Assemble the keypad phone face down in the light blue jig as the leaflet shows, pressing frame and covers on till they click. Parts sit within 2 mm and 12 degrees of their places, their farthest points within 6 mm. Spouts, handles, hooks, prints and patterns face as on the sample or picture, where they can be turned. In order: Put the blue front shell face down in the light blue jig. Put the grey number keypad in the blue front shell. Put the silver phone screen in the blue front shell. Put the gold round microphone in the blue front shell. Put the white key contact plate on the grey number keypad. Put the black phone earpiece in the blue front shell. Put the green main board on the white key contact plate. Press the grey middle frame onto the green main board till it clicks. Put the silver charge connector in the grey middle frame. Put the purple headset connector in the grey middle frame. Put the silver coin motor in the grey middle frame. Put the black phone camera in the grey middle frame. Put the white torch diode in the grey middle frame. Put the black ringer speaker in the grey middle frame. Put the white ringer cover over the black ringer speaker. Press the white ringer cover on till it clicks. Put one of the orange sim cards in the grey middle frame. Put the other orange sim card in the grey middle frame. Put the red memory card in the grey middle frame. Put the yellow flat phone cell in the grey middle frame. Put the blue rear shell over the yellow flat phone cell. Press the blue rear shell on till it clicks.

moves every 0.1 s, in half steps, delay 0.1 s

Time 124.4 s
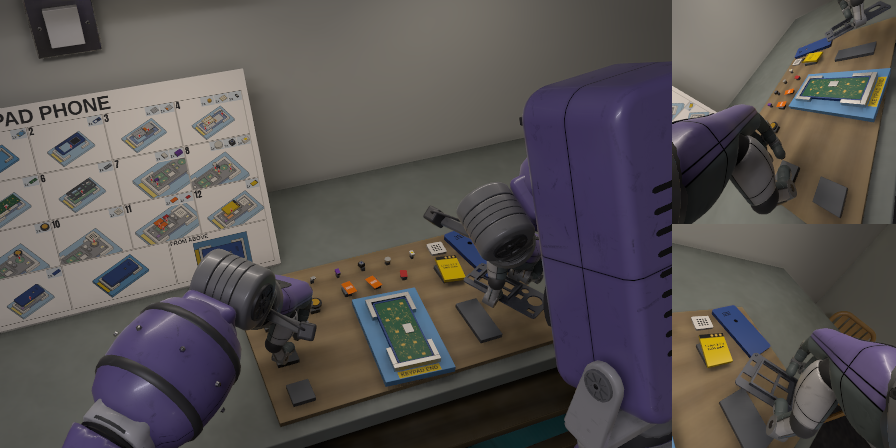C539 R555676428501600500550500587020t517522606i517571608m506545562r490542556e612608421 L484679406500600500466500406003t517467606i519440608m507456574r490460566e444640316

R462502490499424502500e526538520
R463500487499426502500e532538518
R463500487500424500500e533546520
R461500488500424500500e534548520
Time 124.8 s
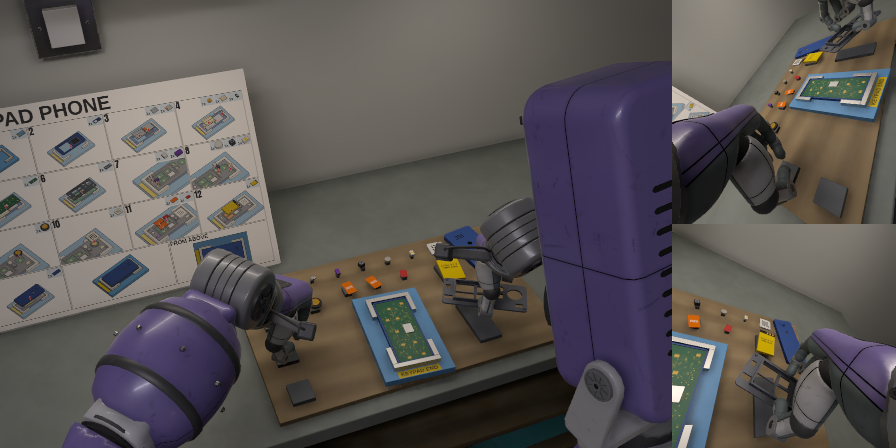C539 R547676426500600500504500600020t517522606i517571608m506545562r490542556e617616425 L484679406500600500466500406003t517467606i519440608m507456574r490460566e444640316

R462500490500424500500e534552518
R464500489500424500500
R462502490498422501500
R461500488499424502500
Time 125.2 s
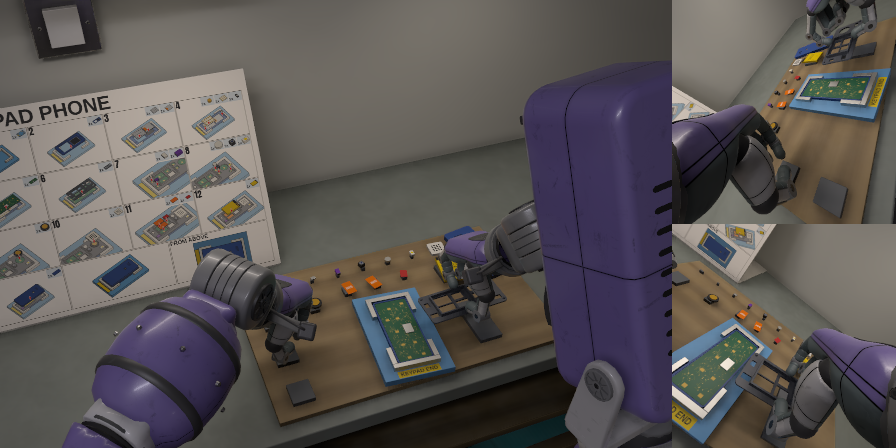C539 R538676423501600500443500582020t517522606i517571608m506545562r490542556e624625428 L484679406500600500466500406003t517467606i519440608m507456574r490460566e444640316

R464500489499426502500e523522502
R464502489498424501500e513520503
R462502490498424501500e504520505
R461500488499424502500e489522507
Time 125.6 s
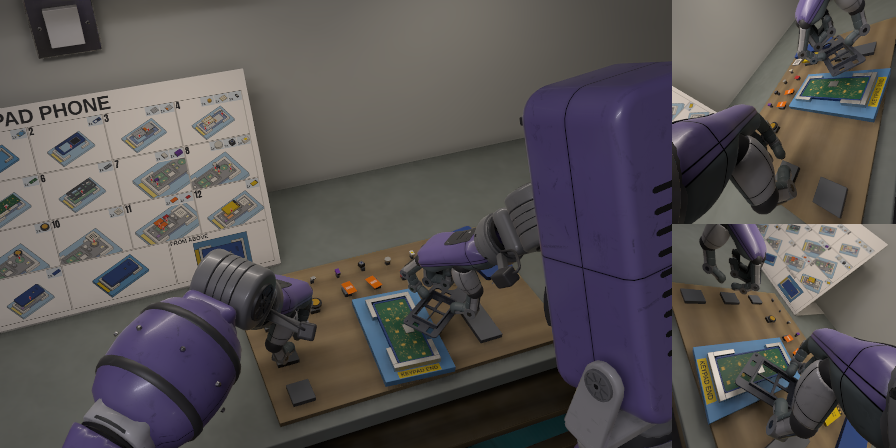C539 R531676421501600500411501546020t517522606i517571608m506545562r490542556e626630429 L484679406500600500466500406003t517467606i519440608m507456574r490460566e444640316

R461502488501424502500e478528512
R464506489501430502500e466532512
R469510492500438500500e461530511
R478512494500452500500e471526508
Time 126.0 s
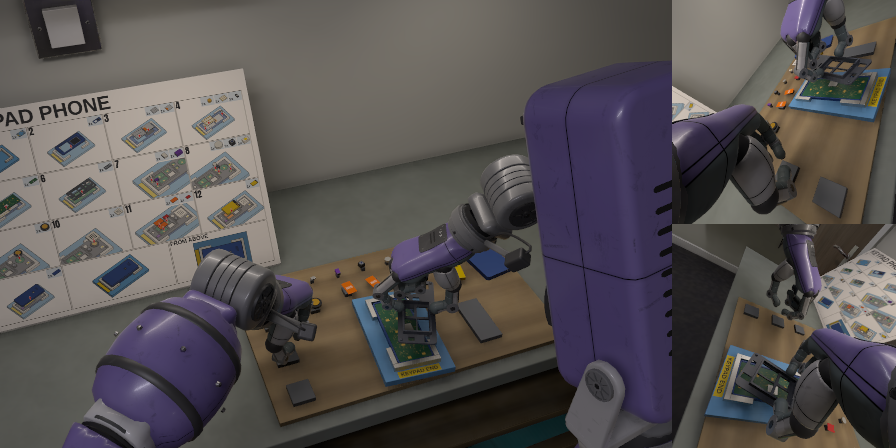C539 R523677418500600500401500490020t517522606i517571608m506545562r490542556e620636431 L483679406500600500466500406003t517467606i519440608m507456574r490460566e444640316

R486520495500468500500e479524506
R493522498501484502500e488518503
R498520499500494500500
R500512500500498500500
